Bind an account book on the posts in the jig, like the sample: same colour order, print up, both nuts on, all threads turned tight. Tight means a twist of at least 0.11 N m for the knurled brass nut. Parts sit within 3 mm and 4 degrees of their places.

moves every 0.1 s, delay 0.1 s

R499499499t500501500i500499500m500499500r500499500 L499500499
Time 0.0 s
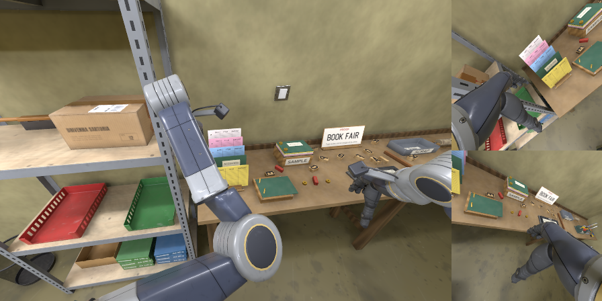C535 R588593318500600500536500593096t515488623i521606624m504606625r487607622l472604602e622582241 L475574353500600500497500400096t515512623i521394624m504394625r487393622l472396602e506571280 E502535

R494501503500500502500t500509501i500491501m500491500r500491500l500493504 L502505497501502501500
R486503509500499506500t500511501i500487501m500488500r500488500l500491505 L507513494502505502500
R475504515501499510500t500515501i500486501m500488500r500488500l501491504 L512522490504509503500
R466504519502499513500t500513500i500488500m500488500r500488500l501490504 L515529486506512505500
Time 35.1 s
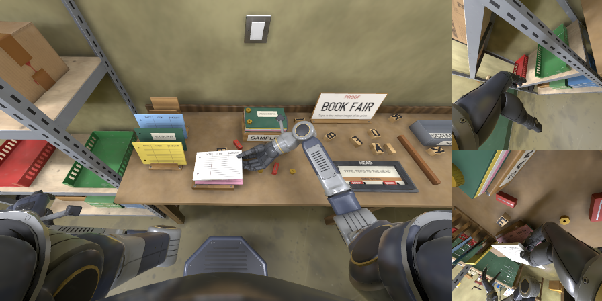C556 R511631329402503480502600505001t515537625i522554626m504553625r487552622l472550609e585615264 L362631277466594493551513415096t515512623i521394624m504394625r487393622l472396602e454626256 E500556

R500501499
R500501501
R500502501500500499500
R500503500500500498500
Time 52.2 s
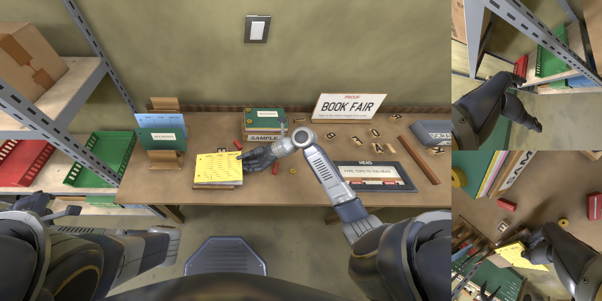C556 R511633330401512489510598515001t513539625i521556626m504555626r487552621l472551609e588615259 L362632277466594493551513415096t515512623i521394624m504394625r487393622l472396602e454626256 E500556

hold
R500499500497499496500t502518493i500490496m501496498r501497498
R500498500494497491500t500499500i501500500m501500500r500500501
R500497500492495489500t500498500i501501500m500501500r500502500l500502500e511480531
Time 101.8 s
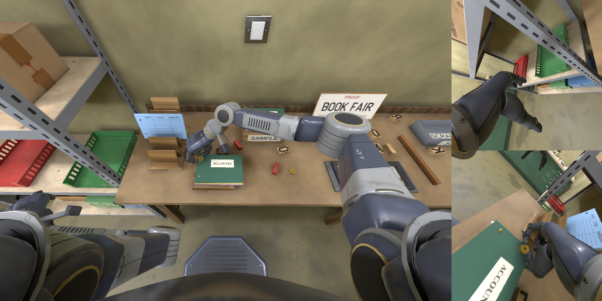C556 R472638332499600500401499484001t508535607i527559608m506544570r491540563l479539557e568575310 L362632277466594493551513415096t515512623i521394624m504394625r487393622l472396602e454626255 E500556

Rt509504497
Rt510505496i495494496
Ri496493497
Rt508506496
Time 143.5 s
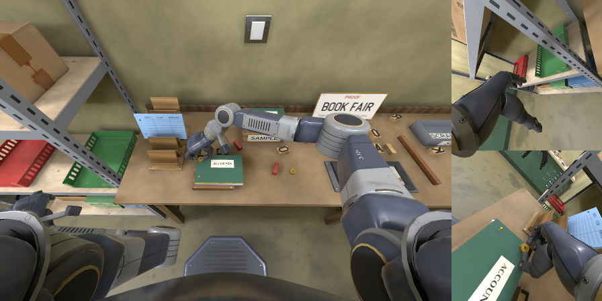C556 R472639332500600500401500483010t519529606i518565608m506544570r491540563l479539557e568575310 L362632276466594493551513415096t515512623i521394624m504394625r487393622l472396602e454626255 E500556

Rt488502500i511497500
Rt488503500i510496500
Rt494504499i505494499
Rt501507499i499493498
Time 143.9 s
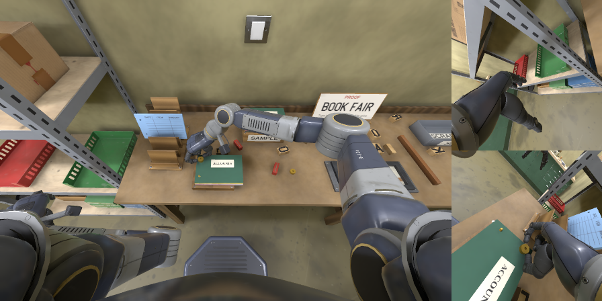C556 R472639332500600500401500483009t507530606i528564608m506544570r491540563l479539557e567575310 L362632277466594493551513415096t515512623i521394624m504394625r487393622l472396602e454626255 E500556

Rt506510498i495491497
Rt507507499i495492498
R501500499i496494498
Rt506504498i495494497
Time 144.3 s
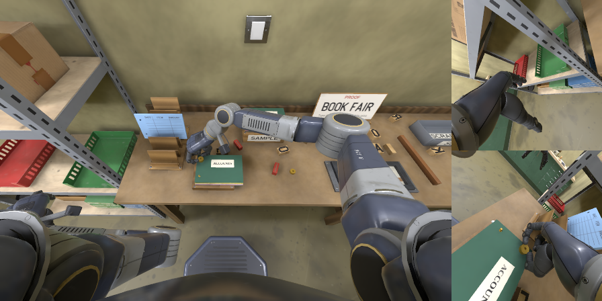C556 R472639332500600500401500483001t507535606i528559608m506544570r491540563l479539557e567575310 L362632277466594493551513415096t515512623i521394624m504394625r487393622l472396602e454626256 E500556

Rt507504497
Rt508504497i495495496
Rt509505497i495495496
Rt509505497
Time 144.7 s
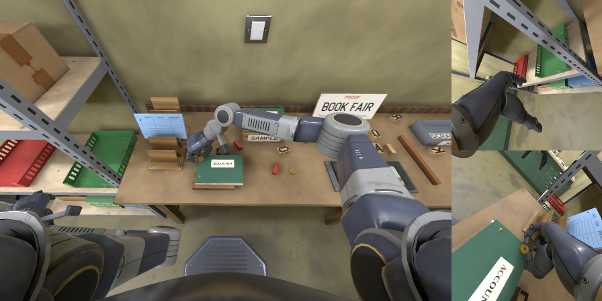C556 R472639332500600500401500483003t509534607i524560608m506544570r491540563l479539557e568575310 L362632277466594493551513415096t515512623i521394624m504394625r487393622l472396602e454626255 E500556

Rt509505497i496494497
Rt508506496
Rt505498499i498501500
Rt504497499i500503500
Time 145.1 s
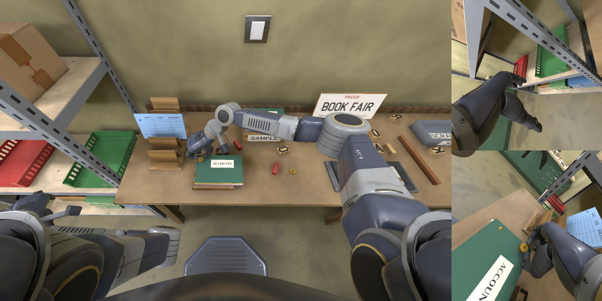C556 R472639333500600500401500483005t515532607i518561608m506544570r491540563l479539557e567575310 L362632276466594493551513415096t515512623i521394624m504394625r487393622l472396602e454626255 E500556

Rt503496499i499506500
Rt500497500i500505500
Rt494499500i505502500
Rt489501500i510498500
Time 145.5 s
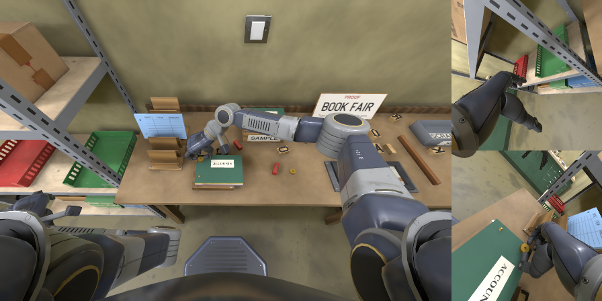C556 R472639332500600500401500483012t519528606i517566608m506544570r491540563l479539557e568575310 L362632276466594493551513415096t515512623i521394624m504394625r487393622l472396602e454626255 E500556

Rt487503500i512495500
Rt492504500i508495500
Rt498506500i501493499
Rt505509499i496491498
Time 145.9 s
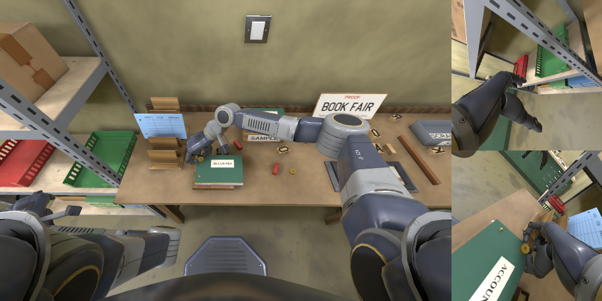C556 R472639332500600500401500483008t506531606i530563608m506544570r491540563l479539557e567575310 L362632277466594493551513415096t515512623i521394624m504394625r487393622l472396602e454626255 E500556

Rt506509498i494491497
Rt506505498
Rt506505498i495494497
Rt507504497i495495496
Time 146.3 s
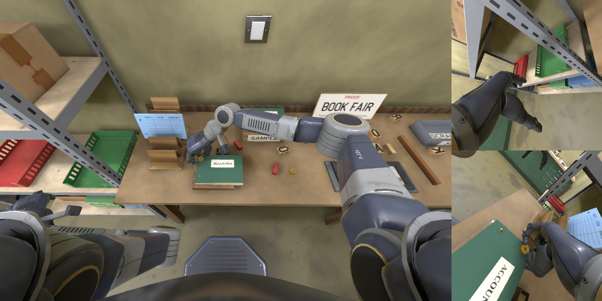C556 R472639332500600500401500483001t507535607i527559608m506544570r491540563l479539557e568575310 L362632277466594493551513415096t515512623i521394624m504394625r487393622l472396602e454626256 E500556

Rt508505497
Rt509505497i496495496
Rt509505496i496494496
Rt509506496i496493496
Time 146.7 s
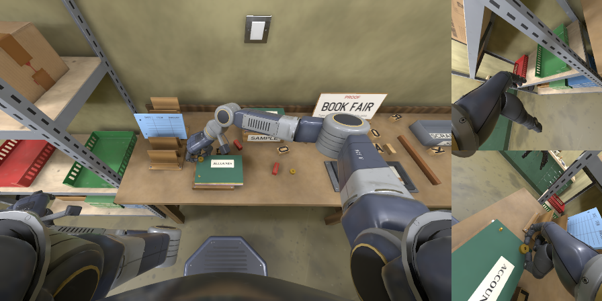C556 R472639332500600500401500483003t510534607i524561608m506544570r491540563l479539557e567575310 L362632277466594493551513415096t515512623i521394624m504394625r487393622l472396602e454626255 E500556

Rt508506496i497493497
hold
Rt504498499i498502500
Rt504496499i499505500
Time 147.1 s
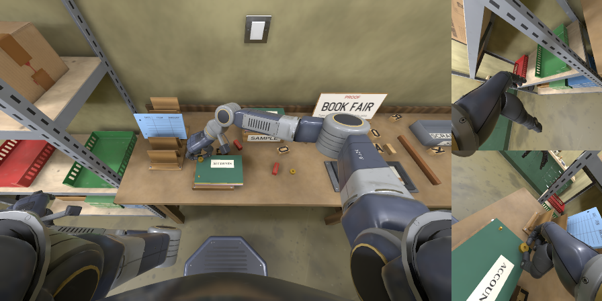C556 R472639333500600500401500483005t516532607i518561608m506544570r491540563l479539557e567575310 L362632276466594493551513415096t515512623i521394624m504394625r487393622l472396602e454626255 E500556

Rt502496499
Rt497498500i503503500
Rt491500500i508500500
Rt487503500i511497500
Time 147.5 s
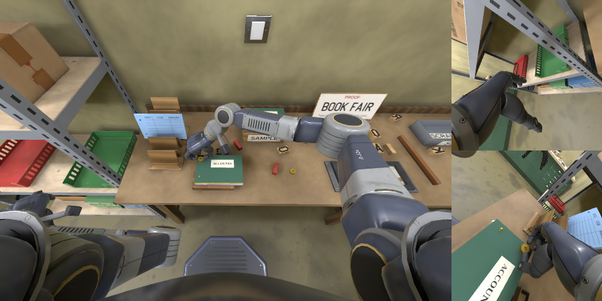C556 R472639332500600500401500483012t518528606i518566608m506544570r491540563l479539557e567575310 L362632277466594493551513415096t515512623i521394624m504394625r487393622l472396602e454626255 E500556

Rt489504500i509495500
Rt496505500i504494499
Rt502508499i498492498
Rt506509498i495491497
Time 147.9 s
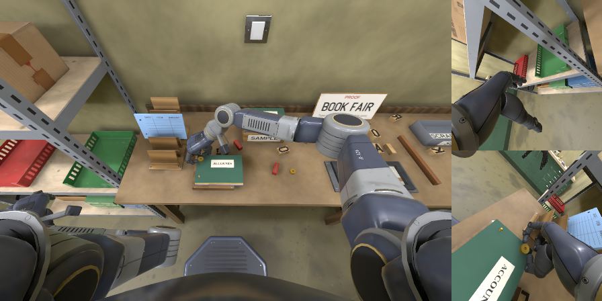C556 R472639332500600500401500483006t505532606i529562608m506544570r491540563l479539557e567575310 L362632277466594493551513415096t515512623i521394624m504394625r487393622l472396602e454626255 E500556

Rt507506498
Ri496494497
Rt507504498i496494497
Rt507504498i495495497
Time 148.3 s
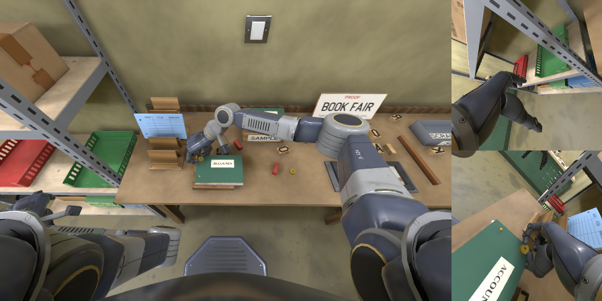C556 R472639332500600500401500483001t508536606i527559608m506544570r491540563l479539557e568575310 L362632277466594493551513415096t515512623i521394624m504394625r487393622l472396602e455626255 E500556

Rt508504498i494495497
Rt509504497
Rt510504497i496495497
Rt510504497
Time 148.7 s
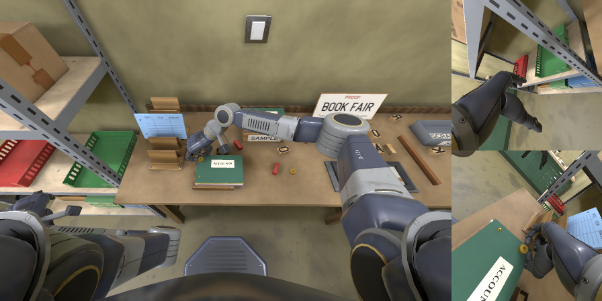C556 R472639333500600500401500483002t510535606i522560608m506544570r491540563l479539557e568575310 L362632276466594493551513415096t515512623i521394624m504394625r487393622l472396602e455626255 E500556

hold
Rt506495501i498503501
Rt506494501i498507501
Rt506493501i498508501
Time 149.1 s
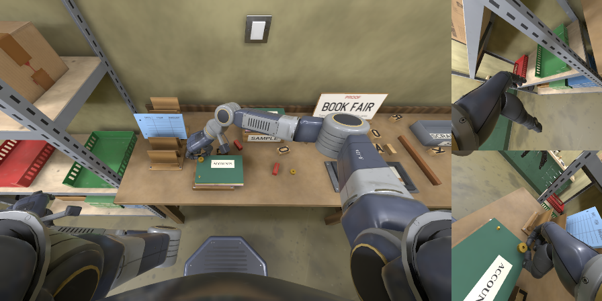C556 R472639333499600501401500484001t513535605i519559607m506544570r491540563l479539557e568575309 L362632276466594493551512415096t515512623i521394624m504394625r487393622l472396602e455626255 E500556

Rt503495501i501506500
Rt498497501i507501500
Rt493499501i511498500
Rt491502500i511495500
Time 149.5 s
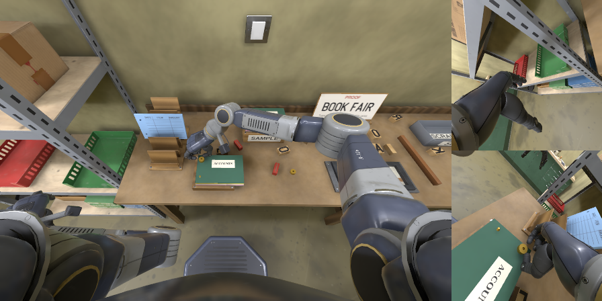C556 R472639333500600500401500483011t513529606i520567608m506544570r491540563l479539557e568575309 L362632276466594493551512415096t515512623i521394624m504394625r487393622l472396602e455626255 E500556

Rt494504500i506494500
Rt500507499i499493498
Rt505509498i495491497
Rt506509498i494492497
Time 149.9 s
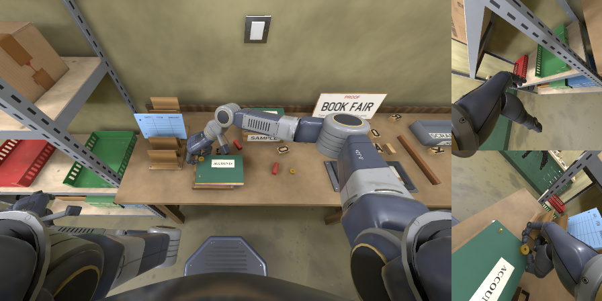C556 R472639332500600500401500483004t505533606i530560608m506544570r491540563l479539557e567575310 L362632277466594493551513415096t515512623i521394624m504394625r487393622l472396602e454626256 E500556

Rt506505499
Ri496495498
Rt507504498
Rt508504497i496496497
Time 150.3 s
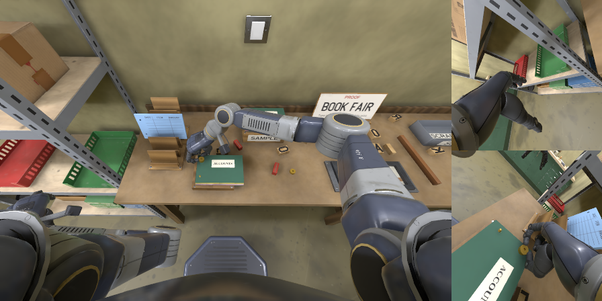C556 R472639332500600500401500483000t508536606i526558608m506544570r491540563l479539557e567575310 L362632277466594493551513415096t515512623i521394624m504394625r487393622l472396602e454626255 E500556

Rt509504497i496496497
Rt510504497i496496497
Ri497496498
Rt509504497
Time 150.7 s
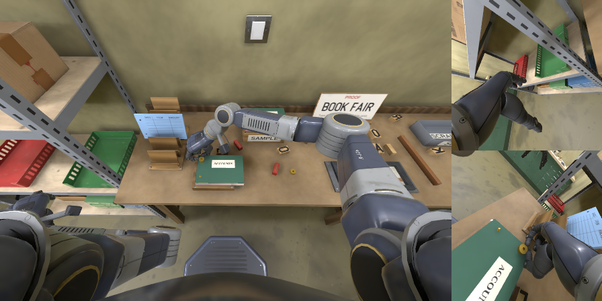C556 R472639333500600500401500484001t511535606i521558607m506544570r491540563l479539557e568575309 L362632276466594493551512415096t515512623i521394624m504394625r487393622l472396602e455626255 E500556

Ri499497499
Rt506500500i499501500
Rt506495501i499506501
Rt506492502i498510502
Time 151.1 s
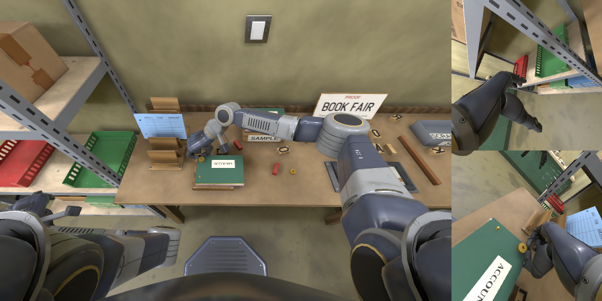C556 R472639333500600500401500484000t513536605i519557606m506544570r491540563l479539557e568575309 L362632276466594493551512415096t515512623i521394624m504394625r487393622l472396602e454626255 E500556

Rt506493501
Rt505496500
Ri500501500
Rt504499501
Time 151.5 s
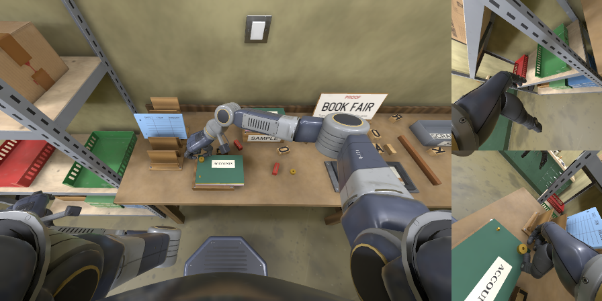C556 R472639333500600500401500483011t514529606i517566608m506544570r491540563l479539557e568575309 L362632276466594493551512415096t515512623i521394624m504394625r487393622l472396602e455626255 E500556

Rt501500500
Rt502498501i500501500m500500503r500500501l500500501
R501499496500500500500t503498500i500501499m500500505r499500502l500500502
hold
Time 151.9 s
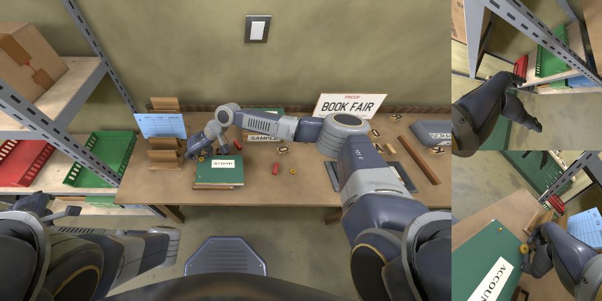C556 R472639332500600500401500483012t514528606i517567608m506544571r491540564l479539557e567575310 L362632276466594493551513415096t515512623i521394624m504394625r487393622l472396602e454626255 E500556

R498500500t503498500r500500502l500500502
R495500501
R495499500t502499500r500500501
Rt501500500
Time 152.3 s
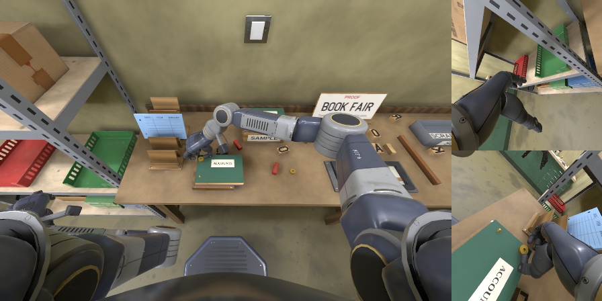C556 R471639333500600500401500483015t518525606i517567607m506544574r490540566l479539559e566575310 L362632277466594493551513415096t515512623i521394624m504394625r487393622l472396602e454626255 E500556

R499500499
Rt500502500
hold
Rt499501500i501495501
hold
Ri500495500
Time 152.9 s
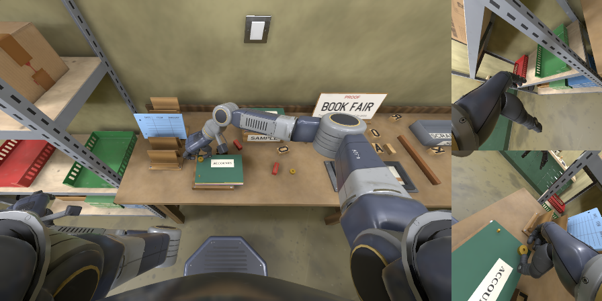C556 R471639333500600500401500483015t518525607i518565608m506544574r490540566l479539560e566575310 L362632277466594493551513415096t515512623i521394624m504394625r487393622l472396602e454626255 E500556

Ri500494500
Ri500495500
Ri500495500
Ri501494499
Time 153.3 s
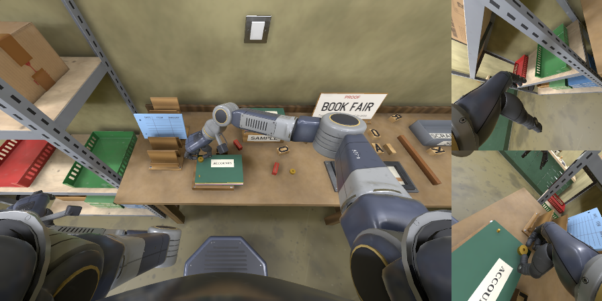C556 R471639333500600500401500483011t518525607i518559608m507544574r490540566l479539560e566575310 L362632277466594493551513415096t515512623i521394624m504394625r487393622l472396602e454626255 E500556

hold
Ri501495499
Rt499503499i500499499
Rt500506498i501497498m500500498r500500498l500500498
Rt500508497i501495497m500500497r500500497
Ri501493496l501500497
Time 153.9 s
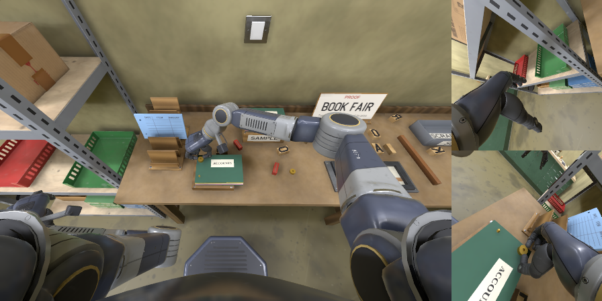C556 R471639333500600500401500483009t518526607i519556608m507544574r490540566l479539559e566575310 L362632277466594493551513415096t515512623i521394624m504394625r487393622l472396602e454626255 E500556

Rm500500497r500500497
Rm500500497r500500497l501501497
Rm500500497
Rm500500497r500500497l500500498
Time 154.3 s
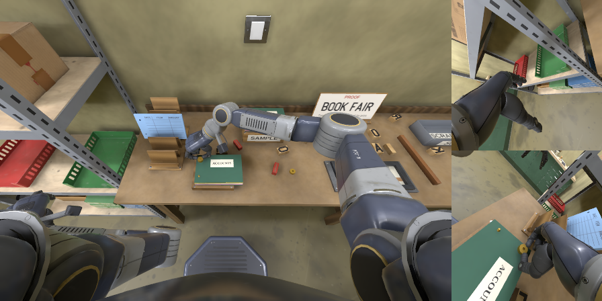C556 R471639333500600500401500483008t518528608i518557609m507544570r490540562l479539556e566575310 L362632277466594493551513415096t515512623i521394624m504394625r487393622l472396602e454626255 E500556

Rm500500497l500500498
Rm500500497r500501497l500500498
hold
Rm500500497r500501498l500501498
